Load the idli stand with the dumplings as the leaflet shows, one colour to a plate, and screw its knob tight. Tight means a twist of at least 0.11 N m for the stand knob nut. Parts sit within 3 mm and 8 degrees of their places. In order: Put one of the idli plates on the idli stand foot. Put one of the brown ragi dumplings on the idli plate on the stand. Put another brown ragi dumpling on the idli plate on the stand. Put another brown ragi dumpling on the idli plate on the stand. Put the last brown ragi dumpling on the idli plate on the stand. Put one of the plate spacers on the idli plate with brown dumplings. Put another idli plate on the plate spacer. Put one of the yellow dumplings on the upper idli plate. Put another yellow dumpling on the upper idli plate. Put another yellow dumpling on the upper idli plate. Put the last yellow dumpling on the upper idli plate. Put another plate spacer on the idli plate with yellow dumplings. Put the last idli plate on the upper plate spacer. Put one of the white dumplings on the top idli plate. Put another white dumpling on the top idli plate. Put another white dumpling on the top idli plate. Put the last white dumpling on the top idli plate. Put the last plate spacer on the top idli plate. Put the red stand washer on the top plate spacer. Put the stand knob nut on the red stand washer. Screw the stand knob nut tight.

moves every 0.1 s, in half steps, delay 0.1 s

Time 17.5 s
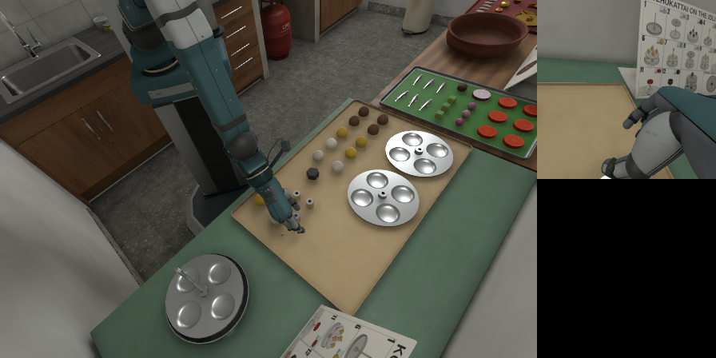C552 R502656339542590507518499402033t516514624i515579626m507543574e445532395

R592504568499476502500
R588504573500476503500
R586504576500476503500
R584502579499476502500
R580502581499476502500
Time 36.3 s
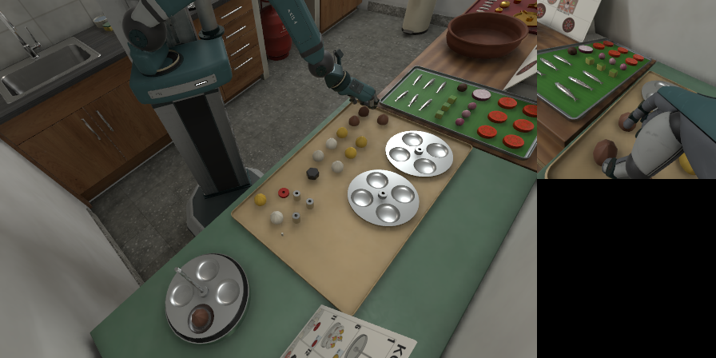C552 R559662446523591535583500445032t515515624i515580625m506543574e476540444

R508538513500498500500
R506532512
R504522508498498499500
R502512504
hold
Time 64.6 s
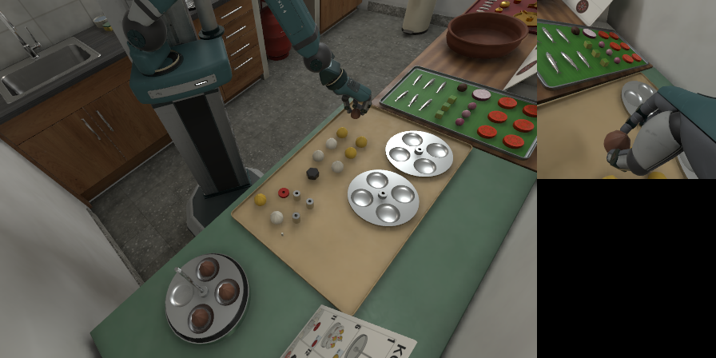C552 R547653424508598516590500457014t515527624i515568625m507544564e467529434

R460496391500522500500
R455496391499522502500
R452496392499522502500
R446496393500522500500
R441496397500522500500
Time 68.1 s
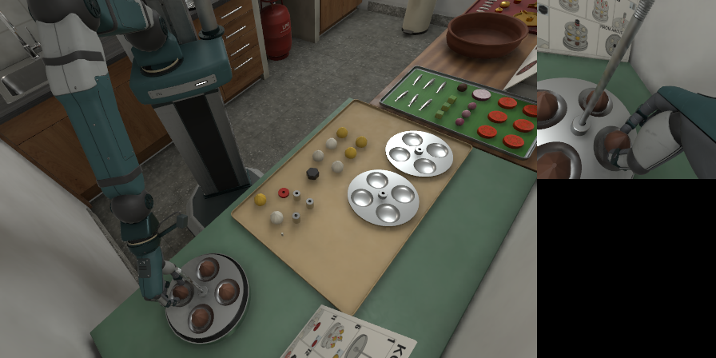C552 R424660294517599499489501401013t515527624i515567625m507545563e408538375

hold
R500502500
R503506500
R503506500
R500504500
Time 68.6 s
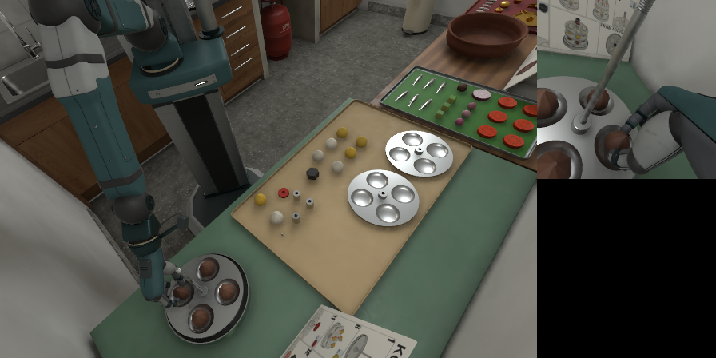C552 R424661294517599499489501401013t515527624i515567625m507545563e408538375

Rt502509497
R500500500
hold
hold
Rt501507499i501493498
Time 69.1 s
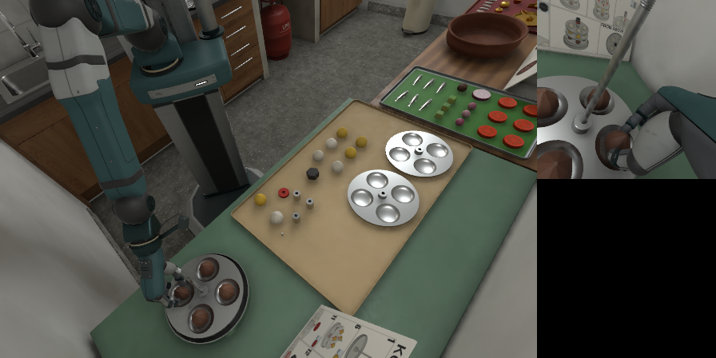C552 R424662294517599498489500401013t516528624i515567625m507545563e408538375

Rt500502500i500497500
Rt500499500i500501500
Rt500497500i500503500
Rt500495500i500505500
Rt500494500i500506500m500499505
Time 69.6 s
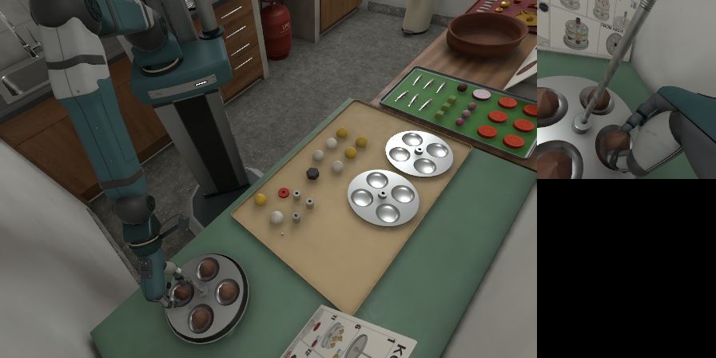C552 R424661294517599498489500401019t515524624i515570626m507545563e408538375

Rt500496500i500504500m500500506
Rm500500506
R500498500m500500506
R500482500
R499462502m499500503
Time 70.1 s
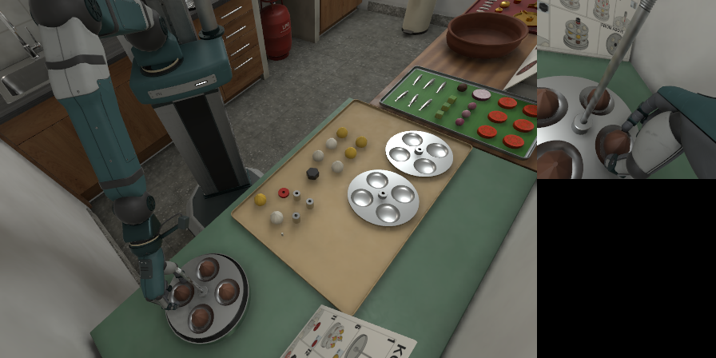C552 R424660294517598498489500401024t515520624i515574626m507544573e408537376

R503444507
R509438519500498500500m500500501
R522448545500494500500
R537466573500492500500
R554488586500490497500
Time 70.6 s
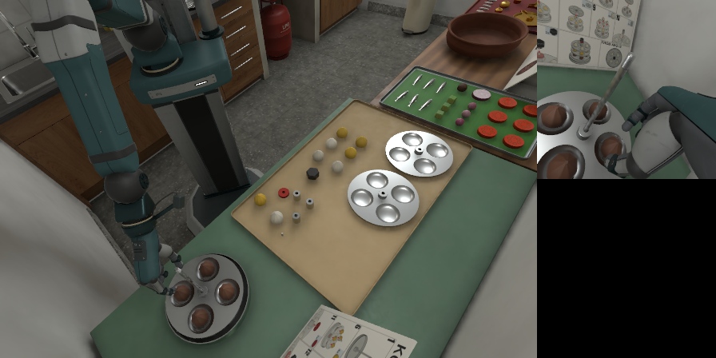C552 R428647303517598498492500400024t515520624i515574626m506544574e409525384

R568502583501490496500
R584514568500490493500
R598522552499492487500
R605524545499494484500
R605524545499494484500
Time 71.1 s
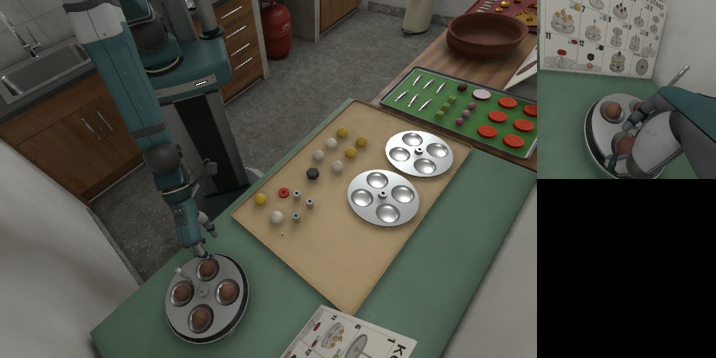C552 R450650320525597499500499400024t515520624i515574626m506544574e420523388

R603524549500494483500
R600524552502494484500
R598524555502494484500
R595524560502494484500
R589524561502494484500
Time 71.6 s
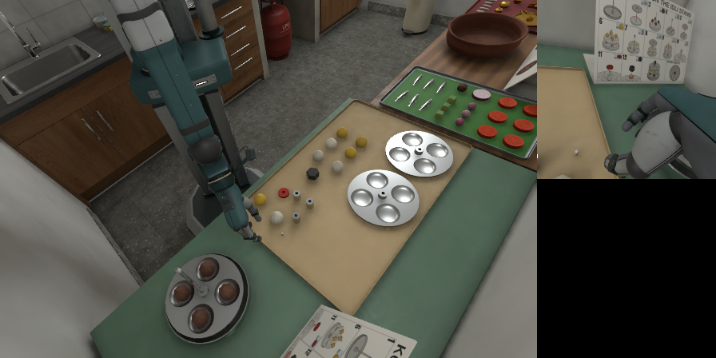C552 R476657334539592501505499400024t515520624i515574626m506544574e434528390

R580522560503494485500
R562516547504496488500
R542510535501496491500
R522504518
hold
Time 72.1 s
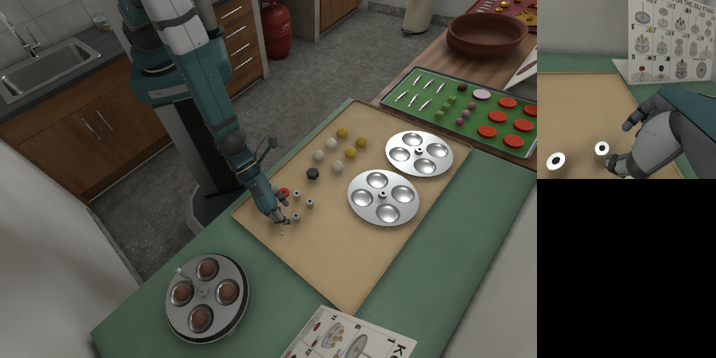C552 R490660344547588504509500400024t515520624i515574626m506544574e443532393

hold
R502500501
hold
hold
R504510501t500502500i500497500
R509522501500498500500t500506499i500493499m500500498
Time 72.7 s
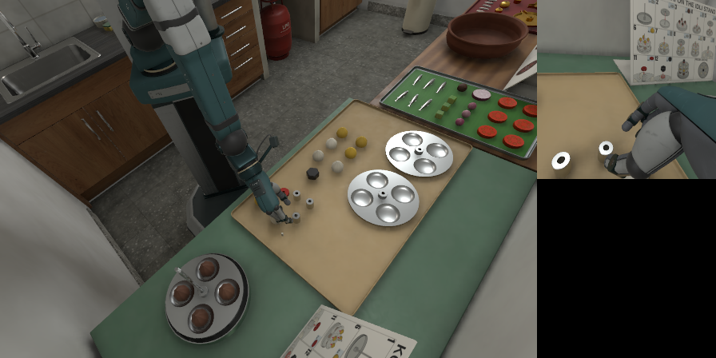C552 R490660344547588504509500400024t515520624i515574626m506544574e443533392

R513532502t500502500i500497500m499500500
R516536502500498500500t500499500i500502500m500500501
R514534500500498500500i500503500
R512526501500498500500
hold
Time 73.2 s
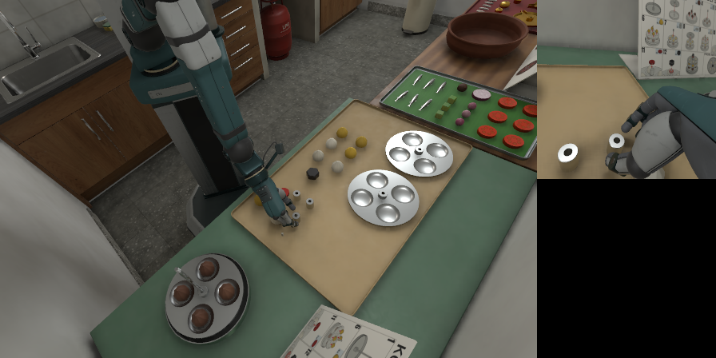C552 R494669345547588505511500401022t515521624i515572625m506544574e447540390

hold
hold
hold
Rt500505500i500496500
hold
Ri500496500
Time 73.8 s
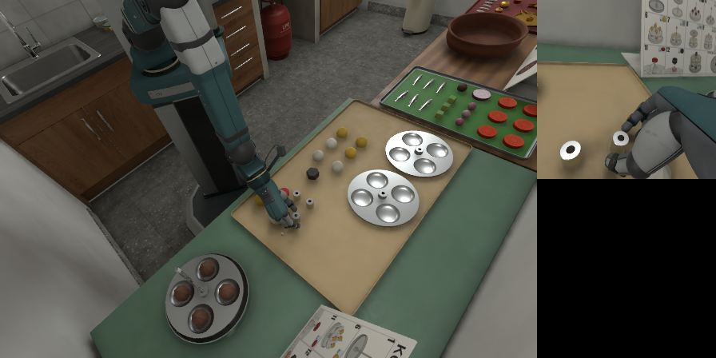C552 R494670345547588505511500401019t515523624i515571625m506544574e447541390

Rt500503500i500496500
Rt500503500i500496500
Ri500496500
Rt500503500i500496500
Rt500503500i500496500
